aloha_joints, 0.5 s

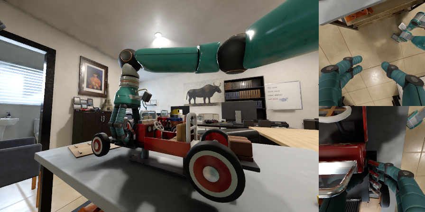R joints 124 37 -76 85 100 -90 -66, 512 31 83, -1 2 -100, -79 61 2, 13, tips 0 -15 145, 12 15 146, -12 14 147. L joints 121 105 -62 118 -63 107 -103, 392 343 216, 0 0 -100, -87 -50 0, 39, tips 0 29 145, 12 -28 147, -12 -28 146. Torso joints 353. Base. Camera 178 -14 153, 99 -16 7, -16 -99 0
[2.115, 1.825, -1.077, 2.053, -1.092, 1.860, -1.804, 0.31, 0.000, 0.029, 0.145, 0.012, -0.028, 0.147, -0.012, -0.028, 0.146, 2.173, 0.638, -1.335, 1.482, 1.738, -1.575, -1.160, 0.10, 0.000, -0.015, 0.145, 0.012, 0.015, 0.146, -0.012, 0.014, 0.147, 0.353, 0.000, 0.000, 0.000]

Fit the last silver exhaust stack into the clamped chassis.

[2.115, 1.824, -1.078, 2.052, -1.092, 1.860, -1.804, 0.32, 0.000, 0.029, 0.146, 0.012, -0.028, 0.146, -0.012, -0.028, 0.146, 2.162, 0.636, -1.338, 1.483, 1.728, -1.567, -1.160, 0.00, 0.000, -0.012, 0.144, 0.012, 0.011, 0.146, -0.012, 0.010, 0.145, 0.353, 0.000, 0.000, 0.000]
